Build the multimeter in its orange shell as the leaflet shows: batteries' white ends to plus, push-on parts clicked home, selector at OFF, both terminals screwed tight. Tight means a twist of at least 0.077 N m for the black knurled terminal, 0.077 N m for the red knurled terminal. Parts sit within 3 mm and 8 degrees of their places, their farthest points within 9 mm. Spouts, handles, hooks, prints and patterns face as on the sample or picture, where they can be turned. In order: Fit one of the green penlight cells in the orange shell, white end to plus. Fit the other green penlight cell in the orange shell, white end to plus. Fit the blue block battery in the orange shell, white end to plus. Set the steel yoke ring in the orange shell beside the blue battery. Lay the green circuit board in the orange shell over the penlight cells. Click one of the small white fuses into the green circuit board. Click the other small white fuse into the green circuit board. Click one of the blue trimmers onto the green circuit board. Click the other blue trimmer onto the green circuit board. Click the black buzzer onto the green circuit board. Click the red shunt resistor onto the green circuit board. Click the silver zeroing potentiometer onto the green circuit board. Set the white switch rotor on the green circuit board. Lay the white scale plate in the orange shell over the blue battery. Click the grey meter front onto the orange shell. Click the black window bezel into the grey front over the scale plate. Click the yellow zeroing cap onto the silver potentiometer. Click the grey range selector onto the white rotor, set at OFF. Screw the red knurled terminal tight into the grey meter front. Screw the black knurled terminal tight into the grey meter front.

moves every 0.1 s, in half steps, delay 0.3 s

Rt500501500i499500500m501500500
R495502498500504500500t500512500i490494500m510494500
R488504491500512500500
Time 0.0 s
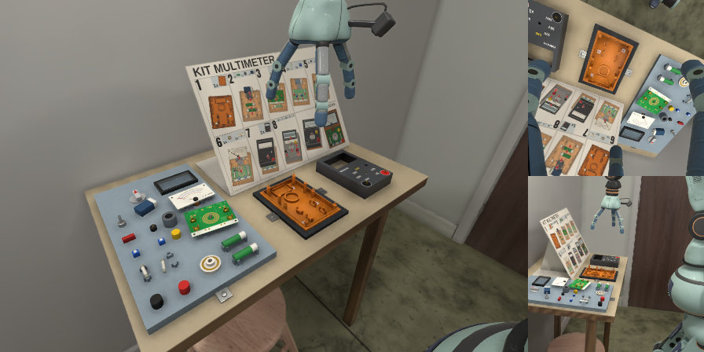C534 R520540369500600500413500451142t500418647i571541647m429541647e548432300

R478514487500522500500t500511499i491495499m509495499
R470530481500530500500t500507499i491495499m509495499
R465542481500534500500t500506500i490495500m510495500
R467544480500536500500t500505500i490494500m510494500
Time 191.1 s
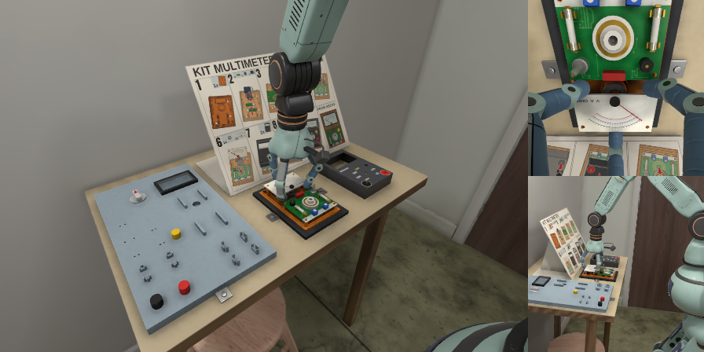C534 R513595384501600501401501489069t500460646i535520646m460523647e532460337

Rt500504499i494498499m509495499
Rt500499500i501501500m501500500
R499500503t500497500i503502500m498501500
Rt500496500i504503500m497502500
Rt500492500i507505500m495503500
Rt500492500i507505500
Rm500501500
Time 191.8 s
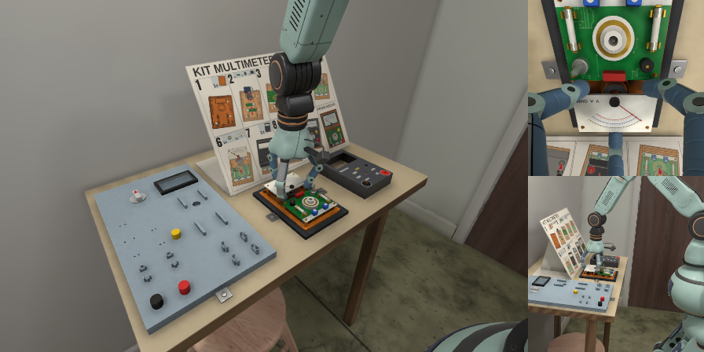C534 R513595384501600501401501489071t500459646i536520646m458523647e532460337

Rt500498501i502501501m503499500
R499496498
R499488498
R500482500t500501500
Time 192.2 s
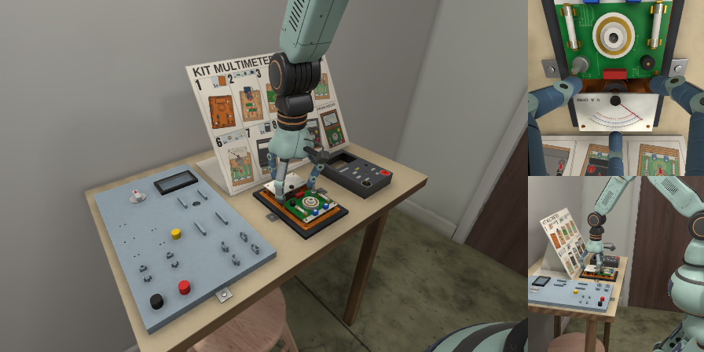C534 R513595384501600501401501489084t500451646i542524646m454526647e532461338

R500482500
R502490499i499500500
R500496500
hold
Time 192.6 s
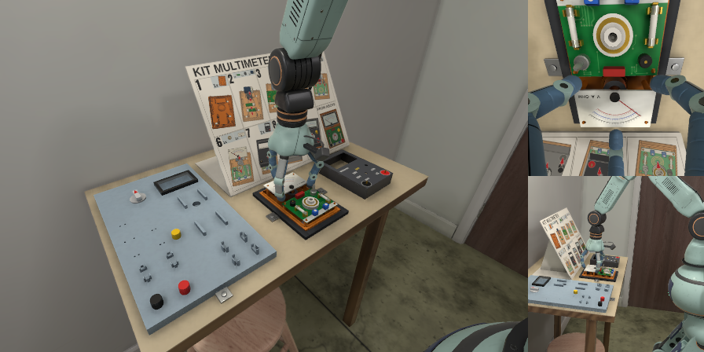C534 R513593384501600501401501489083t500450647i543525647m457525647e532459336

hold
hold
R510492503500506500500t500488500i510506500m490506500
R520484508500516500500t500475500i521512500m480512500
R537482514500526500500t500474500i524514499m476514499
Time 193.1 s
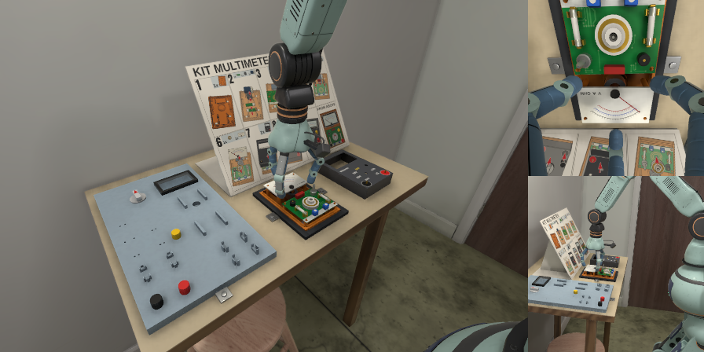C534 R513591384501600501401501489082t500451647i542525647m457525647e532458336

R550488520500532500500t500484500m483510499
R557492524500536500500t500490499
R560496525500536500500
R560498525500536500500
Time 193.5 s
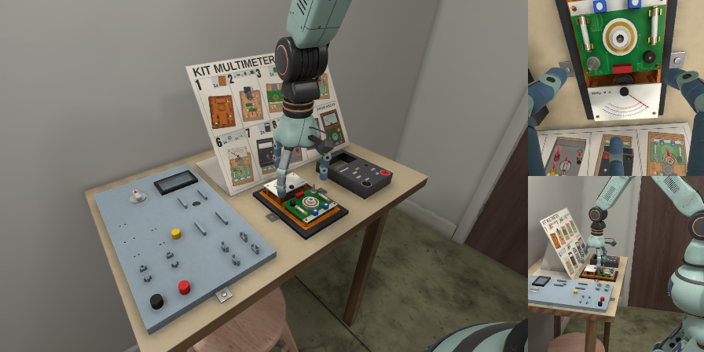C534 R517589385501600501400501500123t500430647i560535648m440535648e535457335

R559498523498536501500t500501500i501500500
R559498523498536501500t500501500
R559498523500536500500t500501500
R559498523502536499500
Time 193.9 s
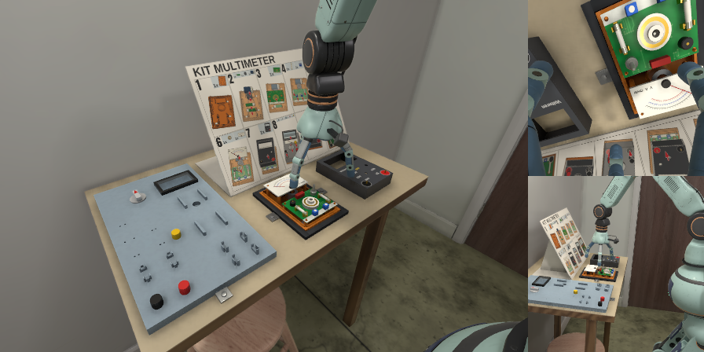C534 R528588390501600501403500524142t500420647i567539646m432540646e541456337

R559498523500536500500
R557498524500534500500
R557502524500534500500
R552512522499534498500
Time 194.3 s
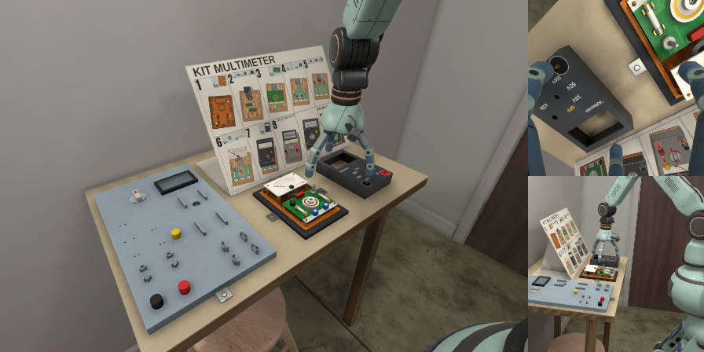C534 R543587396500600500415500552142t500421647i568539646m432540646e548457340

R542522517499530498500
R526522512500522500500
R510518505500512500500
R503510501
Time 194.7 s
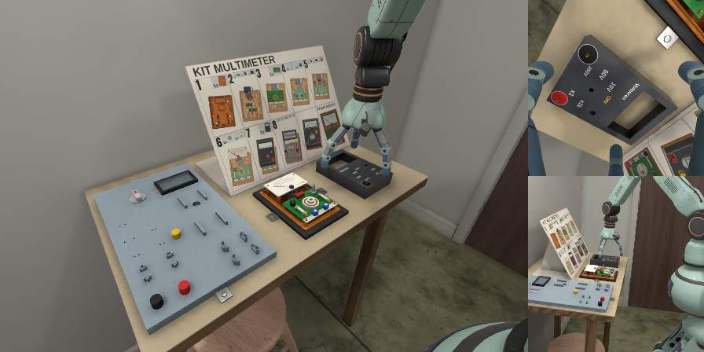C534 R555588401500600500431500572142t500421647i568539646m432540646e554460343

hold
hold
R500506500
R500514500
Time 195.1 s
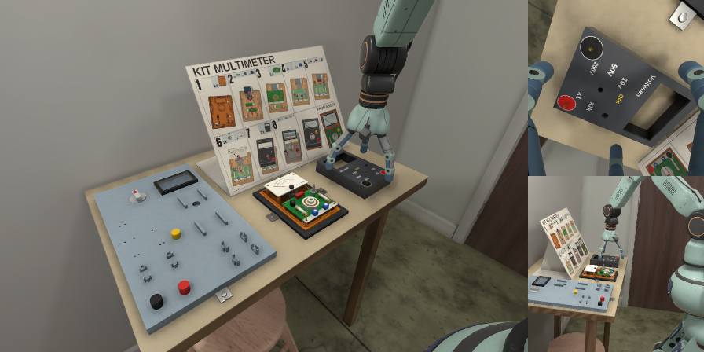C534 R559592402500600500439501580142t500421647i568539646m432540646e556463346

R500518500
R500516500
R499516498
R500516500
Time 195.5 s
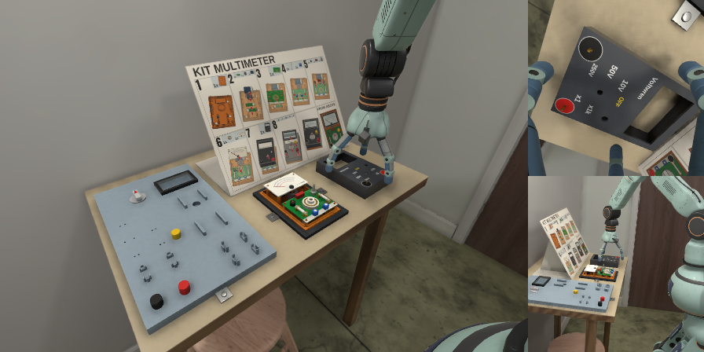C534 R559594402500600500439501579142t500421647i568539646m432540646e556464346

R500512500
R500506500
hold
hold
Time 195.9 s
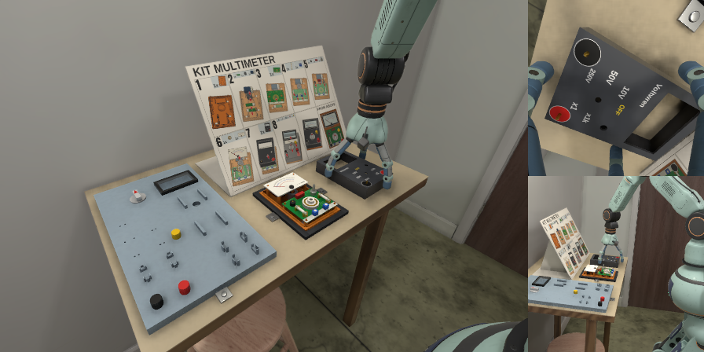C534 R559597402500600500439501579142t500421647i568539646m432540646e556466348

Rt500505500i495497500m505497500
hold
Rt500505500i495497500
Rt500503500i495498500m504498500
Ri495497500m504497500
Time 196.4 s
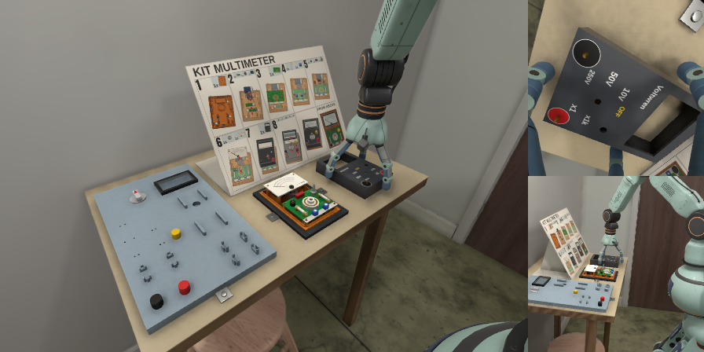C534 R559598402500600500439500579136t500424647i566538647m434538647e556467348

Rt500502500i495497500m504497500
Rt500503500i499499500m504497500
Rt500504500m500501500
Rt500499500i498499500m502500500
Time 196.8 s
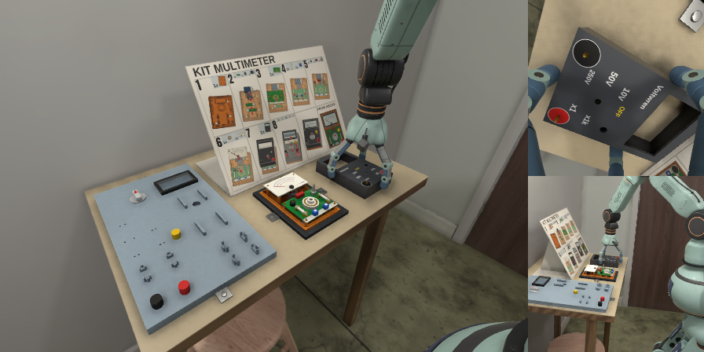C534 R559598402500600500439500579125t500428647i560535646m439535647e556467348

Rt500510502i482490502m517491502
Rt500523502i466481499m533481500
Rt500533500i457476495m543476495
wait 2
Ri458477494m542477495
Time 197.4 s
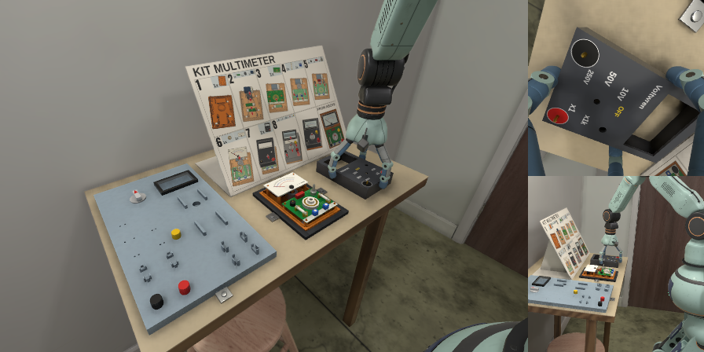C534 R559598402500600500439500579120t500431647i558533647m441533647e556467348

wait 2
R500488500
R497474499
R489454493
R477442483
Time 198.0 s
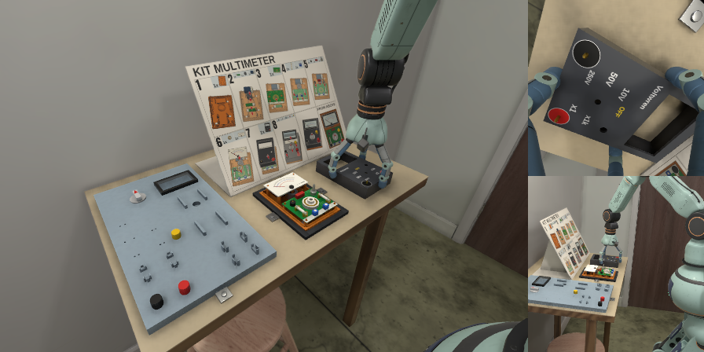C534 R559597402500600500439501579117t500433647i557532647m442533647e556467348

R454446466
R431458450500502500500i457478494m543478495
R420466444
R420470444
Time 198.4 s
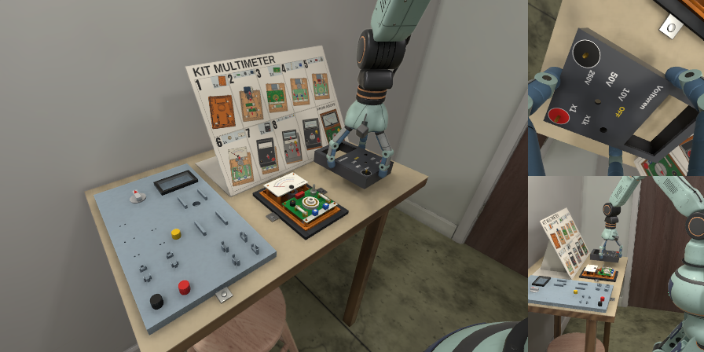C534 R555587400500600500439500579117t500433647i557532647m442533647e555460343

R422472443
R422474443
R428482447
R434492453
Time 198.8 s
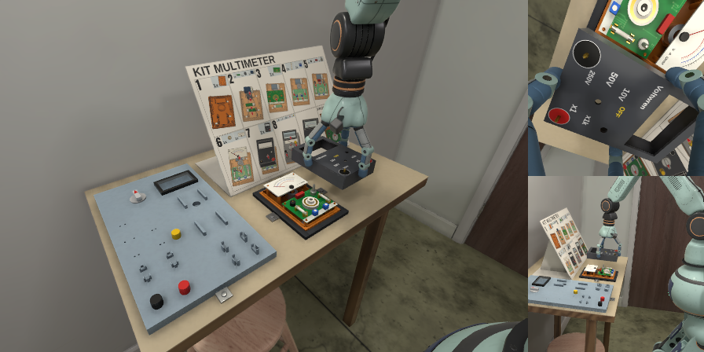C534 R538580388501600500440500580117t500433647i557532647m442533647e547451334

R454512466
R471526478
R486528490
R494520496
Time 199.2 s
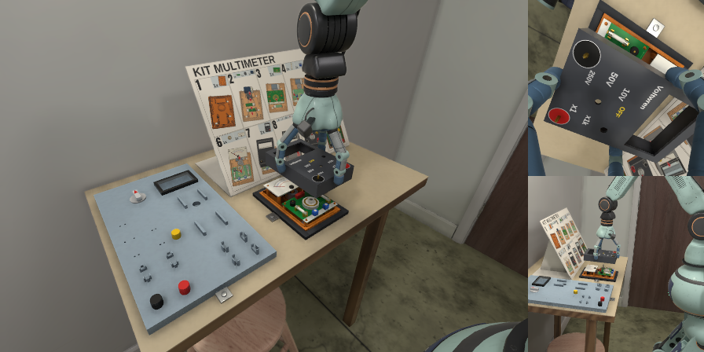C534 R523577377501600500440500580117t500433647i557532647m442533647e541446325

R497508499
R500502500
hold
hold
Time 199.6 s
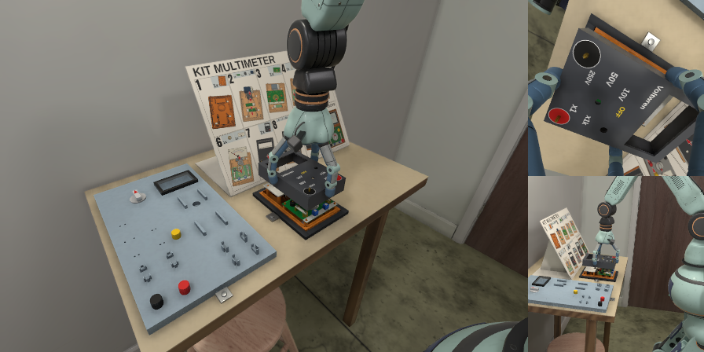C534 R520582374501600500440500580117t500433647i557532647m442533647e538448327

R500500500500502500500
R500502500i456479494m544479495
R501504502
R501508502
R500510500
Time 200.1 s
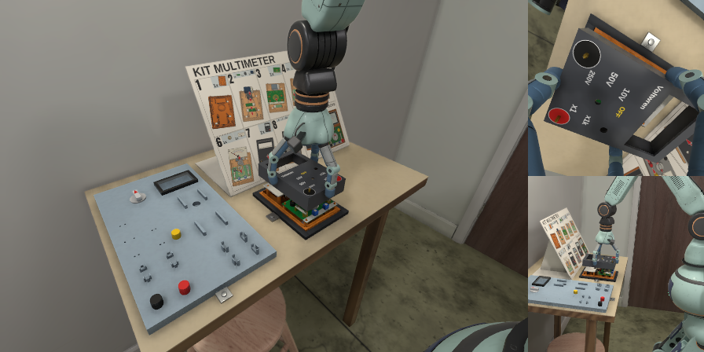C534 R520582374500600500440500580117t500433647i557532647m442533647e538449327

R500510500
R500510500
R500512500
R500512500
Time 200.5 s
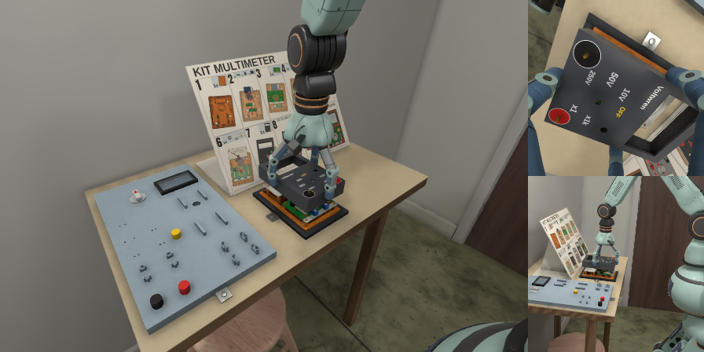C534 R520584375500600500441500580117t500433647i557533647m442533647e537450329

R500510500
R500510500
R500510500
R500510500
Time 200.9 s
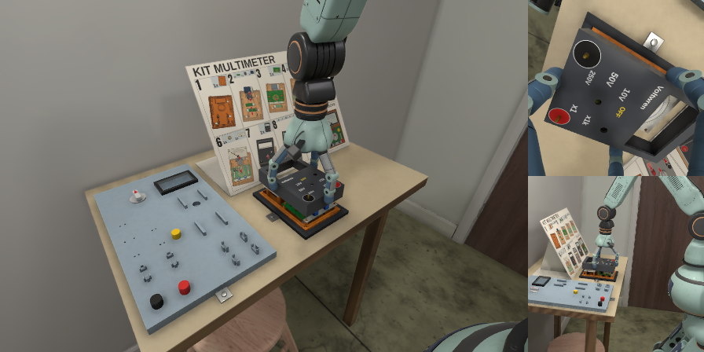C534 R520587375500600500441500580117t500433647i557533647m442533647e537451330

R500512500
R500512500
R500510500
R500510500
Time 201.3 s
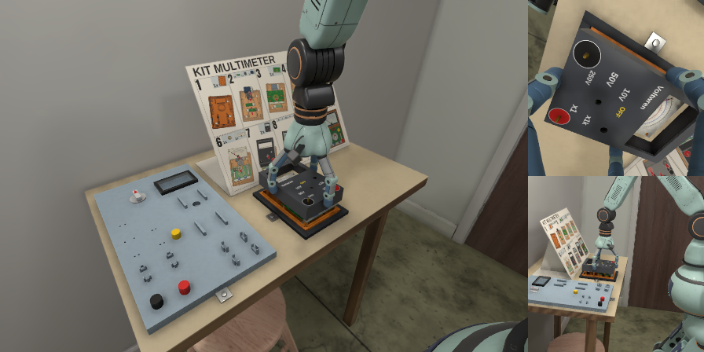C534 R520589375500600500441500580117t500433647i557533647m442533647e536452331

R499510498
R499512498i456479494m545480495
R500498500
hold
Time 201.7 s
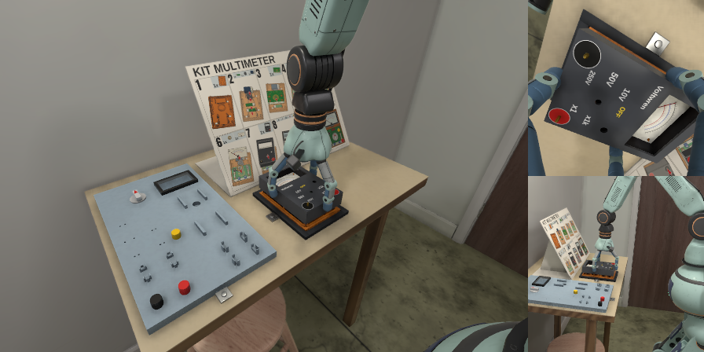C534 R520592375500600500441500580117t500433647i557533647m442533647e535454333

hold
hold
hold
hold
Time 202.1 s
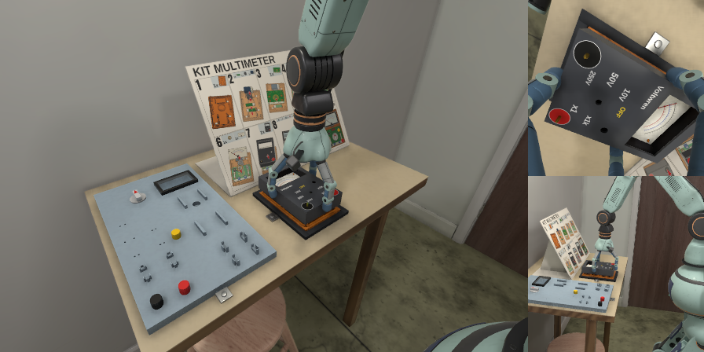C534 R520592375500600500441500580117t500434647i557533647m442534647e535454333

R500496500
R500494500
Ri455480493m545479494
hold
hold
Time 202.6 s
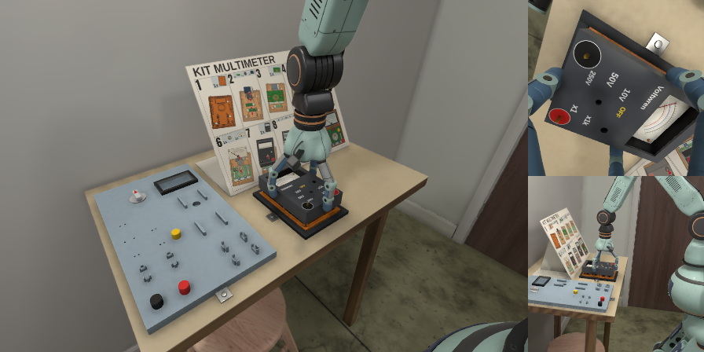C534 R520591375500600500441500580117t500434647i557533647m442534647e536454333

R501498497
hold
R501502497
R502508499
R502510499
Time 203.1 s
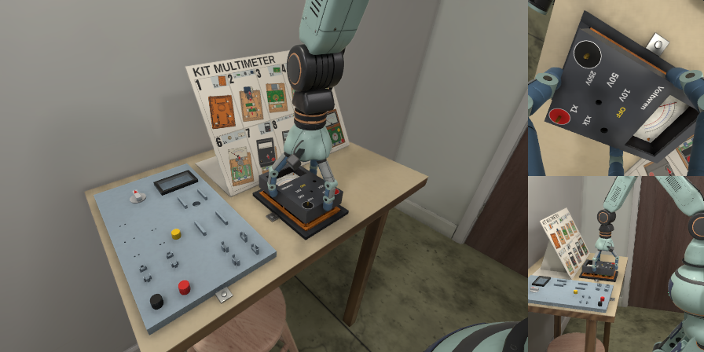C534 R520591374500600500441500580117t500434647i557533647m442534647e536454332

R500510500
R500512500
R500512500
R500510500
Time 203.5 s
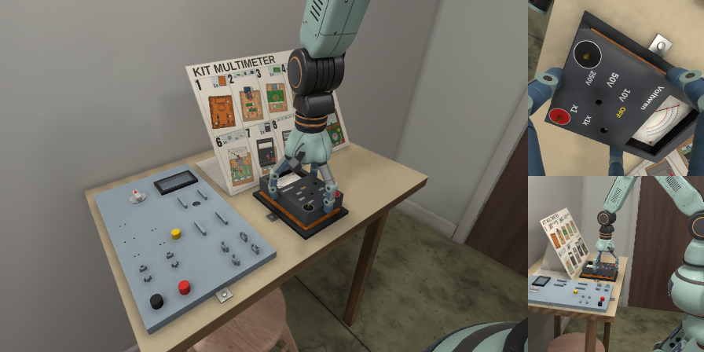C534 R521592374500600500441500580117t500434647i557533647m442534647e536454333

hold
R500500500
Rt500528500m546479494
R500500500
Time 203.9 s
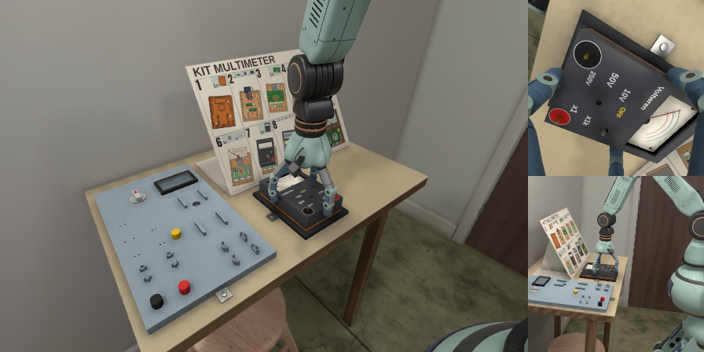C534 R521594374500600500441500580117t500434647i557533647m442534647e535456334

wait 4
R500504500
R500508500
R500512500
R500516500
R500520500
R500522500t500529499i458476494m542475495
R500526500
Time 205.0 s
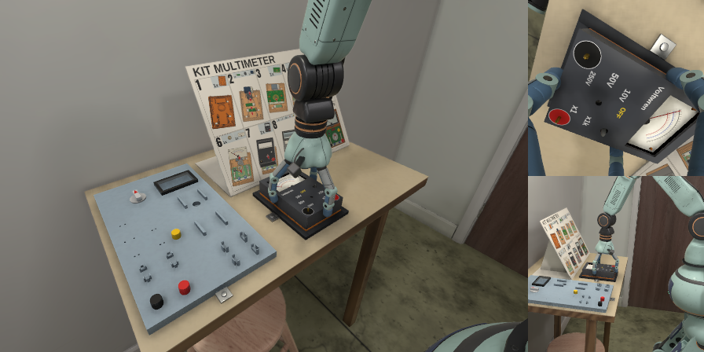C534 R521595374500600500441500580117t500434647i557533647m442534647e535456335

R500530500
R499532498
R499536498
R500500500
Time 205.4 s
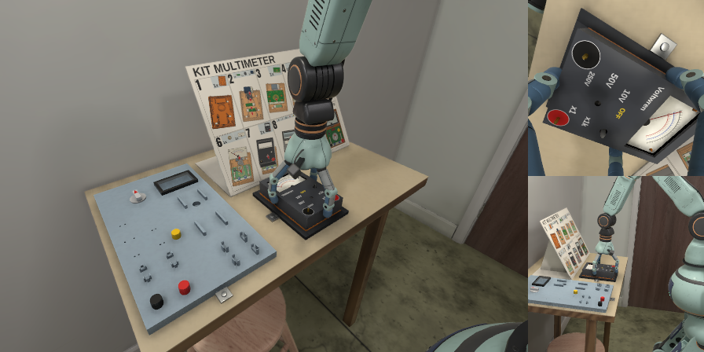C534 R521595374500600500441500580117t500433647i557532646m442533647e535456335

hold
hold
hold
hold
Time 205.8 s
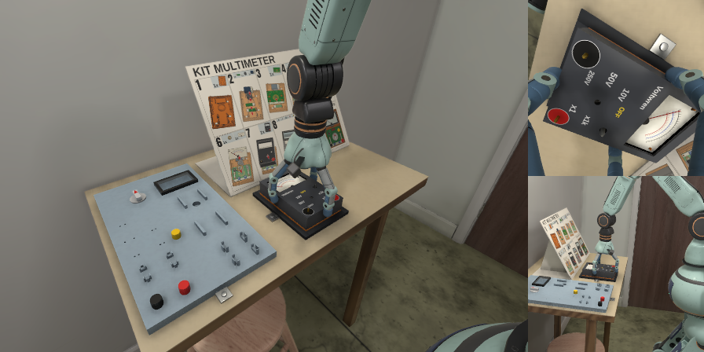C534 R521595374500600500440500580117t500433647i557532646m442532647e535456335

hold
R500500500500500500500
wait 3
R500500500
hold
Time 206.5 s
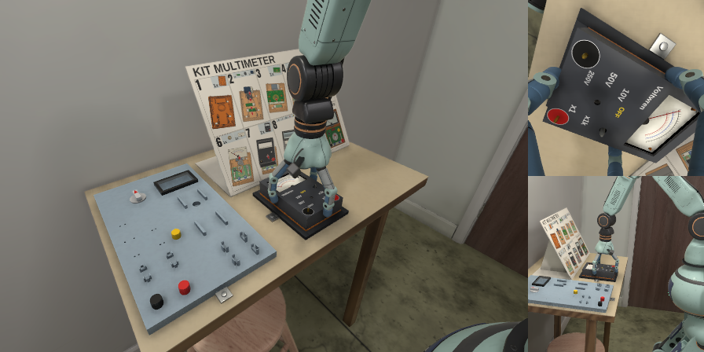C534 R521595375500600500440500580117t500432647i557532646m442532647e535456335

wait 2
Rt500522501i470484499m530484499
R500502500t500506501i491495501m509495501
R499504498498500501500t500499500i501501500m499501500
Rt500497500i503502500m497502500
Rt500495500i505503500m496502501
Rt500488499i511507500m490507500
Rt500491500i509506500m492506500
Rt500496500i505503500m497503500
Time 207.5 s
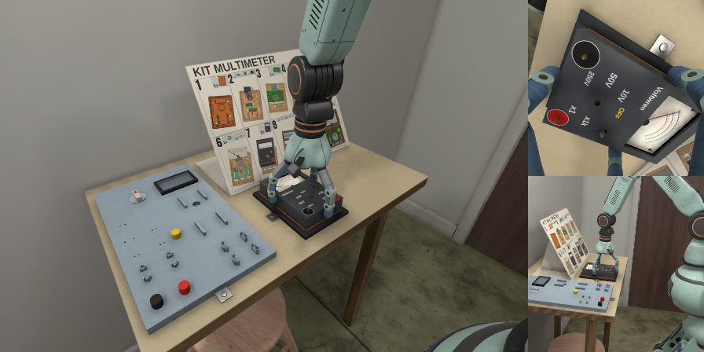C534 R521595374500600500440500580124t500429647i560533646m438534646e535456335

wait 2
Ri499500500
R501498502
R501496502
hold
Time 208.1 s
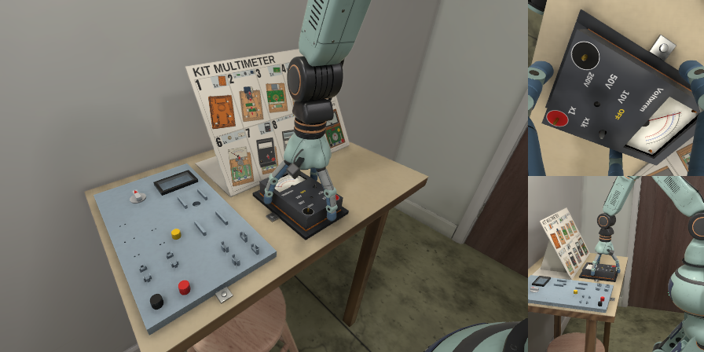C534 R520595374500600500440500580142t500421646i569539646m431539647e535456335

hold
R500498500
R500490500
R500484500
R500480500
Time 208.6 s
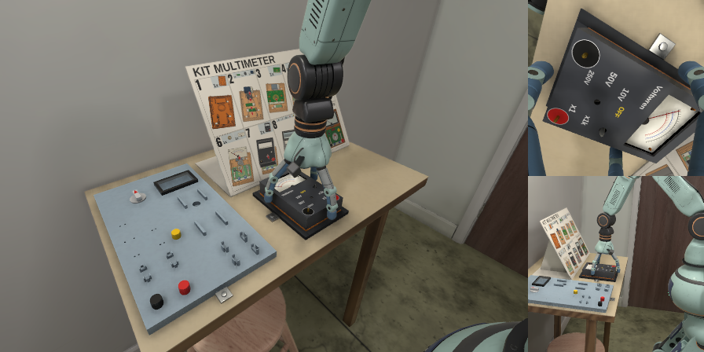C534 R521595375500600500440500580142t500421646i568539646m432539647e535456335

R500482500
R500490500
hold
hold
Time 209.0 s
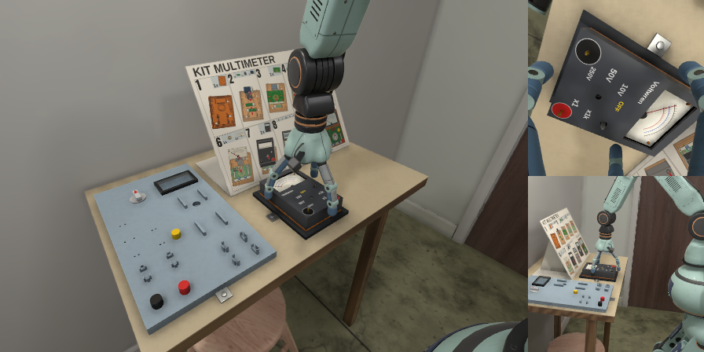C534 R521592375500600500440500580142t500421646i568539646m432539647e536454333

R493488498500496500500t500506500i494497500m505498500
R483476495500490500500t500512500i489494500m510495500
R455476488500482500500t500512500i489494500m510495499
R427484481500474500500t500509500i489494500m509495499
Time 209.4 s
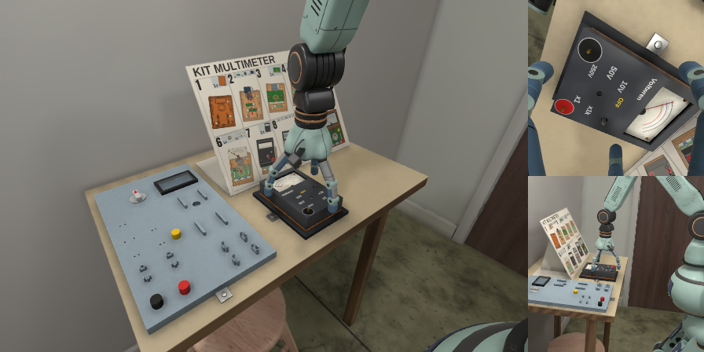C534 R521590375500600500440500580142t500421646i568539646m432539647e536453332

R406496474500466500500t500505500i489494500m509494500
R399504472500464500500t500504500i489494500m511494500
R394508476500464500500t500505500i495497500m510494500
R391508481500464500500t500507500i495497500m504497500
